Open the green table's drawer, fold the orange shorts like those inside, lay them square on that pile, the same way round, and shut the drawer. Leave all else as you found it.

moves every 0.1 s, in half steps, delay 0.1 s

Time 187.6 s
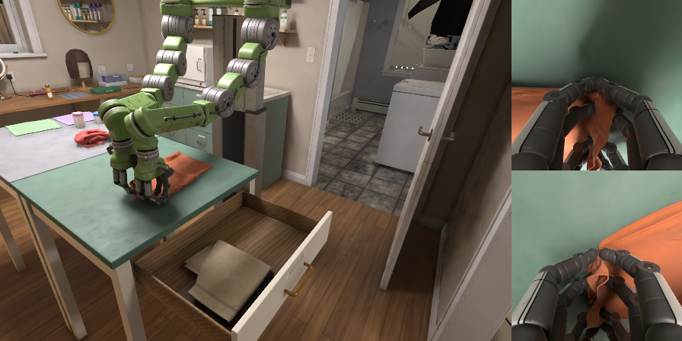C527 R404622453504600503552495585001t518495646i518511646m482509646r482491646e410552528 L427622439501600506449505414000t518504646i518495648m482492644r482509646e471556499

R501484506 L503484505
R502480508496500501500 L504480507497500503500
R504476507494500501500 L504476507497500503500
R504476509494500501500 L506476507497500503500
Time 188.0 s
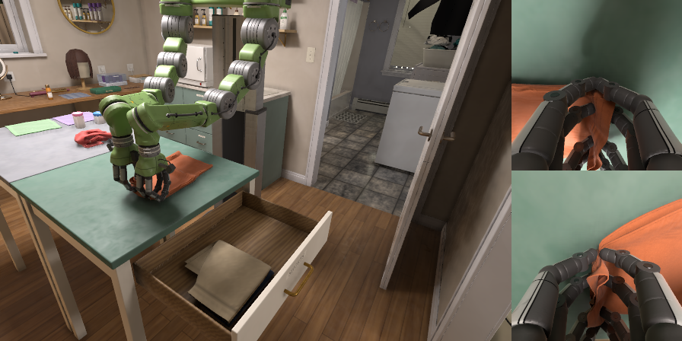C527 R404618454504600500552498585001t518495646i518511646m482509646r482492646e410555531 L427618440499600504449502414000t518504646i518495648m482492644r482508646e473558502

R504474507495498503500 L506474507495500503500
R504474509493498504500 L507474511493500506500
R507470513491500504500 L507472513493502506500
R508468515491500504500 L508468515491500506500m500537474
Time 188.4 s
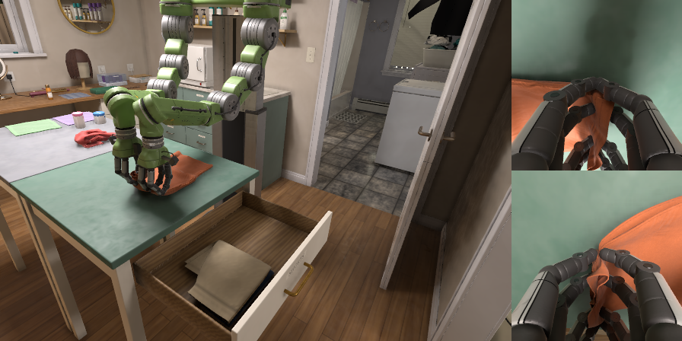C527 R405613455502600495552503586001t518495646i518511646m482509646r482491646e411557534 L428613441495600500449497414000t518504646i518495648m482492644r482508646e475560504

R508466515491500504500 L508466516491500506500
R508466516489500505500 L510466516491500506500
R509464518487500505500 L510464516489500507500
R511462520487500507500 L511462518488500509500
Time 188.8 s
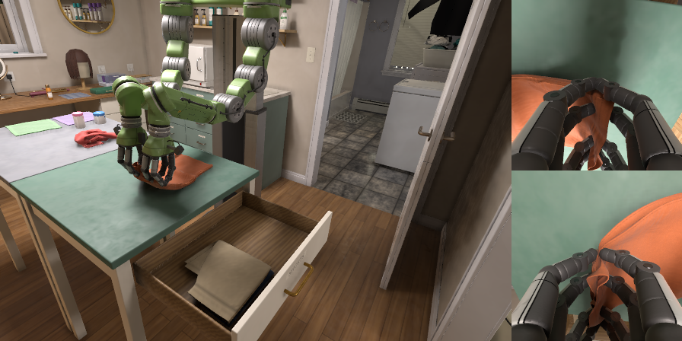C527 R407606458498599487552512585001t518495646i518511646m482509646r482491646e413560540 L430606444490599492449488415000t518504646i518495648m482492644r482508646e478564510

R511462520487500507500 L511462520488500509500
R508472515491500504500 L510472514491500506500
L504488507
R500498502 L500498502
